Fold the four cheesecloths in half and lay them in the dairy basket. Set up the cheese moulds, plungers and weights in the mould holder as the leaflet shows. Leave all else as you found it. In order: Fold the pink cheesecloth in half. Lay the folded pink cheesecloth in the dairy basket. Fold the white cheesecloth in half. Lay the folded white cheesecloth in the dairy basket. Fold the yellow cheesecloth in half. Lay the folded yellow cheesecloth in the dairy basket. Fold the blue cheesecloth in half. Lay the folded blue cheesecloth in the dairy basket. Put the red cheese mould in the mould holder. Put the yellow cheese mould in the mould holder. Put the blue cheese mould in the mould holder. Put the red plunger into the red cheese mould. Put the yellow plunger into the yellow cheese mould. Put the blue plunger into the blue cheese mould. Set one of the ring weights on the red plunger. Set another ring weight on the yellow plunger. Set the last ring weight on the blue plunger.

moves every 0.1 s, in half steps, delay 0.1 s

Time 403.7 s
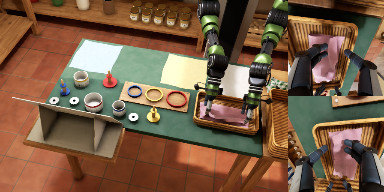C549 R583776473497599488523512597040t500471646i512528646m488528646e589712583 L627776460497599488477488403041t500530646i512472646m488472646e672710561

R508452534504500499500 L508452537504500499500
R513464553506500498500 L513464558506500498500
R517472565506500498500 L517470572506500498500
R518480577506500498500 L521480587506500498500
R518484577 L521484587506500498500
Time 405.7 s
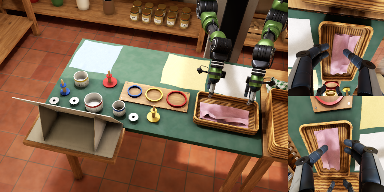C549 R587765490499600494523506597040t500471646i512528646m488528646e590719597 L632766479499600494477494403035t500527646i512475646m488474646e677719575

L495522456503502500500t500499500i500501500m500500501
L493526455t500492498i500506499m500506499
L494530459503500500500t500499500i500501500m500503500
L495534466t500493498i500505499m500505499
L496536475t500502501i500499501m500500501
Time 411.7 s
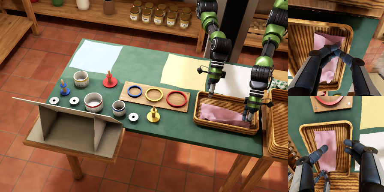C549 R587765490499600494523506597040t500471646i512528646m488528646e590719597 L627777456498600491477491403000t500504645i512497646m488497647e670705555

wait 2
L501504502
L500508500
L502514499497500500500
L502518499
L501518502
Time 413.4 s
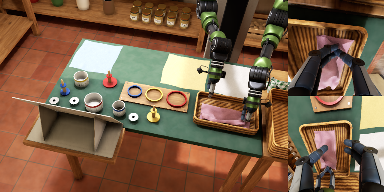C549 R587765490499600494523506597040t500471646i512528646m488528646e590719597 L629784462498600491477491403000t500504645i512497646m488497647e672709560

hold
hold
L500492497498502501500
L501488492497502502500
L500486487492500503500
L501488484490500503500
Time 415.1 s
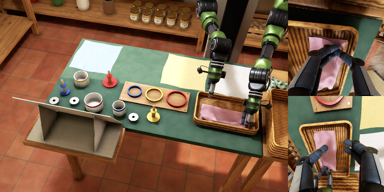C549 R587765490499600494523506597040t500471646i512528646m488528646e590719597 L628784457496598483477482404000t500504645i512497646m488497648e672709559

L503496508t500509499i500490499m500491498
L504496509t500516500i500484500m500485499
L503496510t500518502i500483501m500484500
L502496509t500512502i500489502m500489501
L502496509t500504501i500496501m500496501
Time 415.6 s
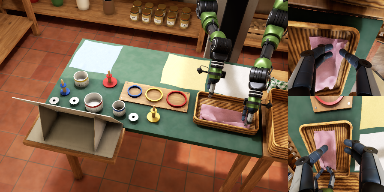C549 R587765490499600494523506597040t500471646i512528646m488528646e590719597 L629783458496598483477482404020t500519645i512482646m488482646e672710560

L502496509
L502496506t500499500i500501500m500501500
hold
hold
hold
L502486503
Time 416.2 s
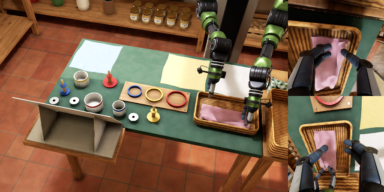C549 R587765490499600494523506597040t500471646i512528646m488528646e590719597 L629783459496598483477482404023t500521646i512481647m488481647e673710561

L501472504
L501458504502500499500
L502452506
L502448506504500499500
L503448508504500499500
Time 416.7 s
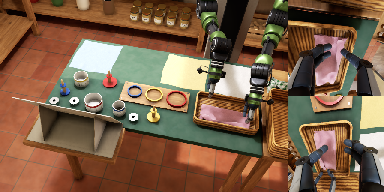C549 R587765490499600494523506597040t500471646i512528646m488528646e590719597 L629778460496599483477483404023t500521646i512481647m488481647e673711563

L506452511506500498500
L506458518506500498500
L512464533506500498500
L520468550509500498500
L528474567509500498500
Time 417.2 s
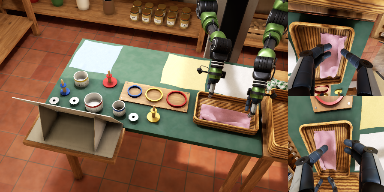C549 R587765490499600494523506597040t500471646i512528646m488528646e590719597 L630769463497599487477487404023t500521646i512481647m488481647e674713564

L531478574509500498500
L532484576509500498500
L529488568509500498500
L522494549
hold
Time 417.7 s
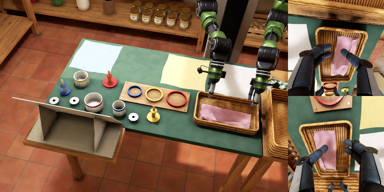C549 R587765490499600494523506597040t500471646i512528646m488528646e590719597 L636765476498600493477492403023t500521646i512481647m488481647e679719574

hold
hold
hold
R498500491t500504500i500497500m500496500 L494498489
R498502477t500505500i500496500m500495500 L486500475
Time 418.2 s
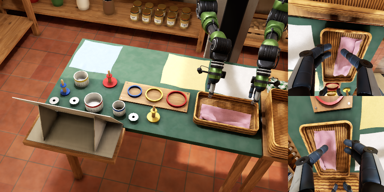C549 R587765490499600494523506597040t500471646i512528646m488528646e590719597 L637765478498600494477494403023t500521646i512481647m488481647e680720576

R494506462t500505500 L480504460
R493510450t500501500i500500501m500500501 L477510452
R492514446t500507498i500496499m500495499 L475514446
R492516446498500501500t500501500i500498500m500498500 L475516446
R491518449t500506499i500496499m500495499 L474520449
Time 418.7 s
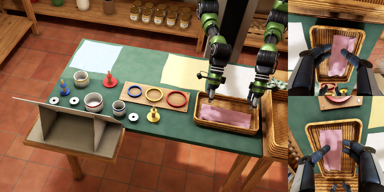C549 R586767483499600494523506597030t500477645i512524646m488524647e590716590 L634767471498600494477494403023t500521646i512481647m488481647e677716569

R492522453t500498501i500499501m500500501 L478522454499500498500
R494526459 L481526462
R496530468500500500500 L484528469
R496532478m500501500 L489532478500500500500
R498534487 L495534486
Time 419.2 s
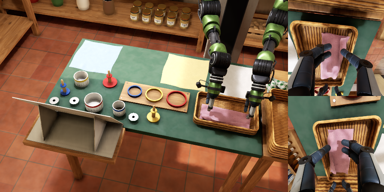C549 R585773473499600494523506597027t500477645i512522647m488522647e589710581 L629772461499600494477494403023t500521646i512481647m488481647e672709560

R498538494 L498538494
R499540496 L499540496
R499540498500500500500 L500542500
R499540498 L500540500500500500500
R498538501 L500536500
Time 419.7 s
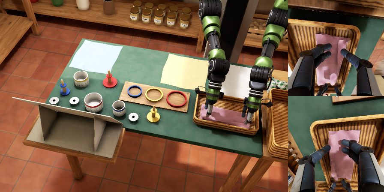C549 R584780471499600494523506597028t500477646i512522647m488522647e589707576 L628780460499600495477495403023t500521646i512481647m488481647e670706556

R500532500500500500500 L501532502
R500522503 L501522502
L502510503500500500500
R501502504
hold
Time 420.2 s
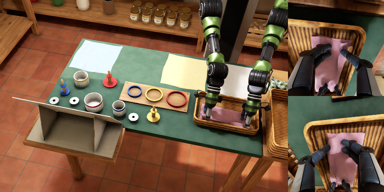C549 R584786471499600495523505597028t500477646i512522647m488522647e589705574 L628786459499600495477495403023t500521646i512481647m488481647e669704554

hold
Rt500505500i500494500m500494500 Lt500495500i500505500m500505500
R501498504
R502498506t500505500i500494500m500494500 L500498503t500495500i500505500m500505500
R502498509t500505500i500494500m500494500 Lt500495500i500505500m500505500
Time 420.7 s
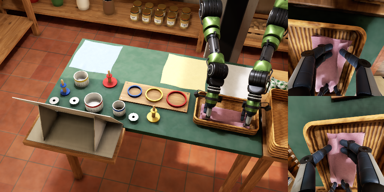C549 R584786471499600495523505597019t500481646i512517647m488518647e589705574 L628786459499600495477495403015t500516646i512485647m488485647e669704554

Rt500505500i500494500m500494500 Lt500495500i500505500m500505500
R502498509t500505500i500494500m500494500 Lt500495500i500505500m500505500
Rt500505500i500494500m500494500 Lt500495500i500505500m500506500
R502498509t500505500i500494500m500494500 Lt500495500i500505500m500506500
Rt500506499i500494499m500493499 Lt500495500i500506500m500506500
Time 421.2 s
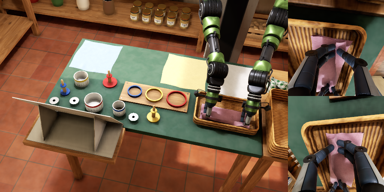C549 R584786472499600495523505597005t500488646i512509647m488510647e589706575 L628786459499600495477495403001t500509646i512491647m488492647e669704554

R502498509t500506499i500494499m500493499 Lt500495500i500506500m500506500
Rt500505500i500494500m500494500 Lt500495500i500506500m500506500
R501498504t500505500i500495500m500495500 Lt500493497i500506497m500506497
Rt500502499i500498499m500497499 Lt500479488i500516491m500517491
Rt500515493i500488494m500487494 Lt500469479i500525485m500526485
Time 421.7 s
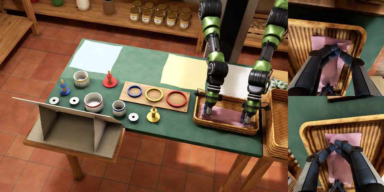C549 R585786473499600495523505597000t500492647i512504648m488504648e589707576 L628786459499600495477495403000t500505646i512497647m488497647e669704554

Rt500527484i500478488m500478488 Lt500468477i500526484m500527483
Rt500535476i500472483m500471482 Lm500526484
Rt500533477 Lt500475481
Lt500482486i500516490m500515490
Lt500483487i500514491
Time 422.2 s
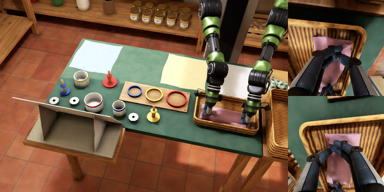C549 R584786473499600495523505597000t500495645i512502647m488502647e589707576 L628786459499600495477495403000t500491638i512508641m488509641e669704554

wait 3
R502488506 L503488508t500514507i500488506m500487506
R502478509 L504478512
R504466512 L506466521
R504458515 L505458524t500511505i500491504
R505454516 L506456528
R505454516 L506454525t500512504m500490504
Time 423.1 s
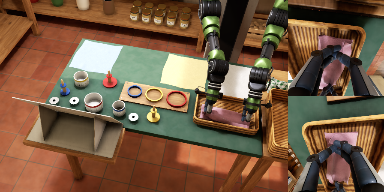C549 R585782474499600495523506597000t500495645i512502647m488502647e589709579 L629782461499600495477495403000t500494640i512505643m488505643e671707558

R505458516503500500500 L506458525i500491504
R504462512 L506464521i500490505m500490505
R503474510 L504476515501498502500
L503486510t500511504
Lt500512504m500489505
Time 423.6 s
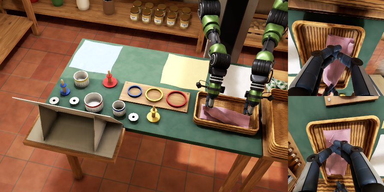C549 R585775476499600495523505597000t500495645i512502647m488502647e590711583 L630775465499600495477495403000t500495640i512505643m488506643e673712563

hold
Lt500511504
Li500488506m500488506
Lt500510503
hold
Lt500510503
hold
Lt500509503i500487506m500487506
Lt500509502i500487506m500487506
hold
Li500487506m500487506
Lt500508502
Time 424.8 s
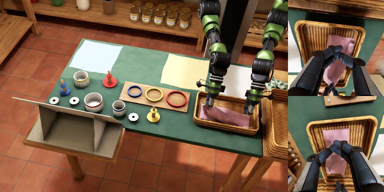C549 R586774477499600496523504597000t500495645i512502647m488502647e590712583 L630774466499600495478495403000t500498638i512508642m488509642e673712563

L498498501t500512503i500483507m500483507
L494500499502502499500t500522504i500473508m500478507
L492502499t500530503i500467508m500471507
L490504497t500531504i500468509m500464509
L490506497t500529505i500467510m500464510
L492508499502500499500
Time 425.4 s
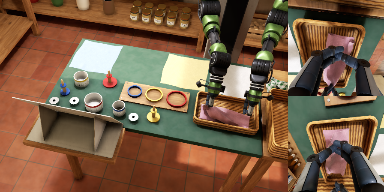C549 R586774477499600496523504597000t500495645i512502647m488502647e590711583 L629775465499600496477496403000t500503634i512510637m488510637e672711562

L492510499t500527506
L493512498502500499500t500511503i500480504m500483503
L491516494502500499500t500502502i500492500m500494500
L492524493t500499502m500498499
L492530493504500499500t500498502i500499499m500500499
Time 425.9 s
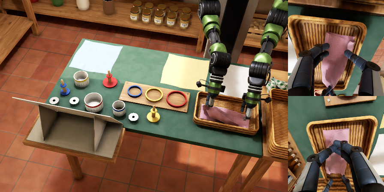C549 R586774477499600496523504597000t500495645i512502647m488502647e590712583 L627777464500600497477497403038t500529642i512475649m488474649e671709560

L494536495t500498502i500500499
L495538494m500501499
L496538495503500500500t500498501i500501499
L498530497
L497520500t500499501
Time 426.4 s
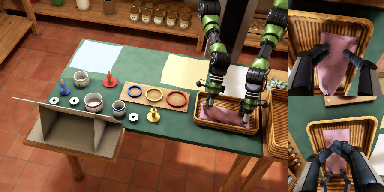C549 R586774477499600496523504597000t500495645i512502647m488502647e590712583 L626785463500600500477500403034t500527644i512475647m488476647e668704555

L500512503
L501506504i500503499m500504499
L502502509t500494499i500508498m500509498
L504500512t500490497i500511497m500511497
L504498515t500492498i500508498m500508498
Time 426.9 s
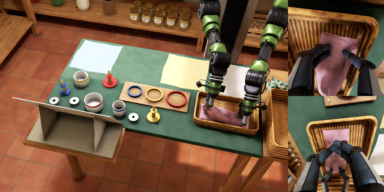C549 R586774477499600496523504597000t500495645i512502647m488502647e590712583 L625787463500600500477500403025t500523644i512480646m488481646e667702553

L506496518t500497500i500503500m500503500
L507498520t500506503i500492502m500492502
L508498521t500508503i500490502m500490502
L508498524
L509498526
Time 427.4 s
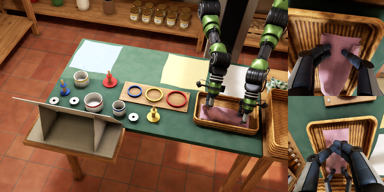C549 R586774477499600496523504597000t500495645i512502647m488502647e590712583 L626787465500600500477500403025t500522645i512480646m488480646e669706556

L509498526
L509498526
L508498521
hold
hold
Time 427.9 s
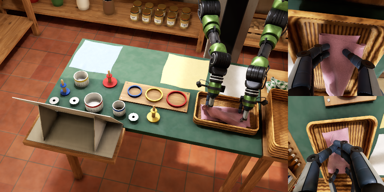C549 R586774477499600496523504597000t500495645i512502647m488502647e590712583 L628787470500600500477500403032t500525646i512476646m488477647e671710562

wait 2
L503500510
L506498521
L506500528
L507498530
L508500527
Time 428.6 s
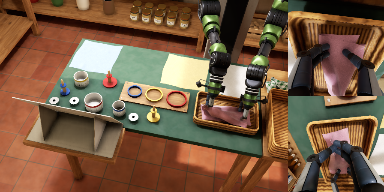C549 R586774476499600496523504597000t500495645i512502647m488502647e590711583 L629787472500600500477500403032t500525646i512476646m488477647e672712565

L507498522m500499500
L505500516
L503496510
L501486504
L500474500
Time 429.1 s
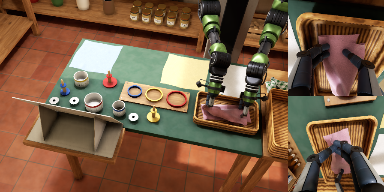C549 R586774477499600496523504597000t500495645i512502647m488502647e590711583 L630787476500600500477500403032t500525646i512476646m488477646e674715568

L496464495
L496464491
L492470479
L489480466
L484488452
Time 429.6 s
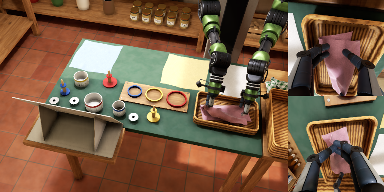C549 R586774477499600496523504597000t500495645i512502647m488502647e590711583 L629782475500600500477500403032t500525646i512476646m488476646e674714568

L482492443
L484494449
L489494458
L494498475
L496498485
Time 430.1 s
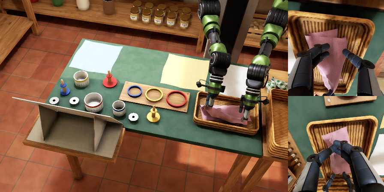C549 R585774476499600496523504597000t500495645i512502647m488502647e590711583 L626781465500600501477501403032t500525646i512476646m488476646e669707558

L498500494
L499502498
L500504500
L500504500
hold
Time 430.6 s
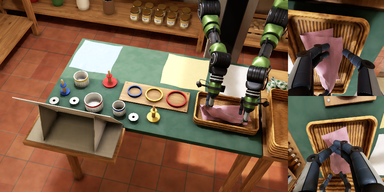C549 R586774477499600496523504597000t500495645i512502647m488502647e590712583 L625781463500600500477500403032t500525646i512476646m488476646e668704555

hold
hold
L501506502
L503512500
L504520499
L504524499
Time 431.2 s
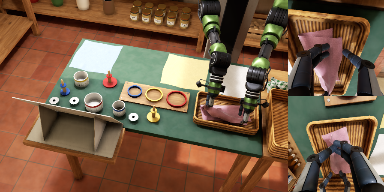C549 R586774477499600496523504597000t500495645i512502647m488502647e590712583 L625782462500600500477500403032t500525646i512476646m488476646e668703554

L504526499
L504522499
L503514500500500500500
hold
hold
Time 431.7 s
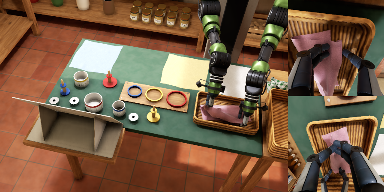C549 R586774477499600496523504597000t500495645i512502647m488502647e590712583 L626787461500600500477500403032t500525646i512476646m488476646e667701551

hold
hold
L502500506t500495500i500503501m500504501
L503500508i500504501
L504500509t500495500i500504500m500505500
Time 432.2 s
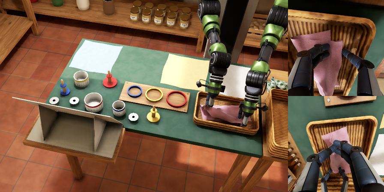C549 R586774477499600496523504597000t500495645i512502647m488502647e590711583 L626787461500600501477501403031t500524646i512476646m488476646e666700551

L503502510t500495500i500506500m500506500
L503502510t500495500i500505500m500506500
L503502510t500495500i500505500m500505500
L503502510t500494500i500505500m500505500
L504502512t500494500i500505500m500505500
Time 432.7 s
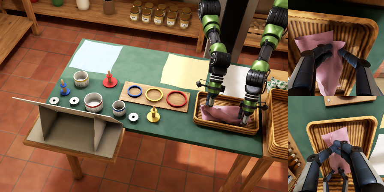C549 R586774477499600496523504597000t500495645i512502647m488502647e590711583 L626787463500600500477501403014t500515646i512484647m488484647e667702553

Lt500494500i500505500m500505500
L503502510t500494500i500505500m500505500
L503502510t500494500i500505500m500505500
L503502510t500494500i500505500m500505500
Lt500493499i500505500m500505500
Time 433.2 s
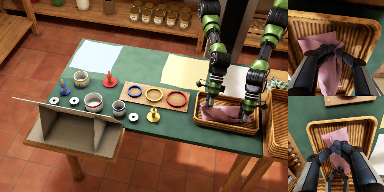C549 R586774477499600496523504597000t500495645i512502647m488502647e590711583 L627787464500600500477500403001t500508646i512490647m488491647e668704554

L503502508t500497499i500506500m500506500
Li500507499m500507499
Li500502499m500507499
Lt500488495i500507497m500507497
Lt500475487i500516492m500516492
Lt500466477i500525486m500524485
